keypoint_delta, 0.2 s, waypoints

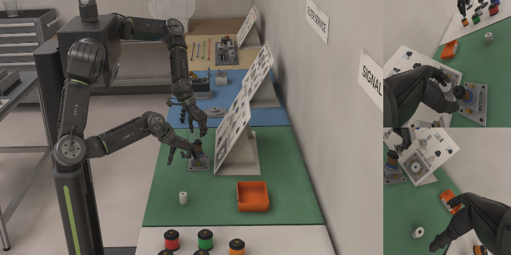R -73 820 1476, 0 100 0, 97 0 23, 81, tips 13 -11 103, 20 89 104, 5 90 105, -8 34 56, -18 33 50. L -19 854 1777, 0 100 0, -70 0 72, 46, tips 13 -11 105, 20 -70 105, 5 -69 105, -8 -34 55, -18 -33 50. Base. Camera 1002, -2 42 91, 100 5 0

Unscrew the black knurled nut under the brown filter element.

R500500500t500500500r500500500l500500500 L502504490526499503472499491t500491499i500504500m500504500r500500498l500500499 B500500500
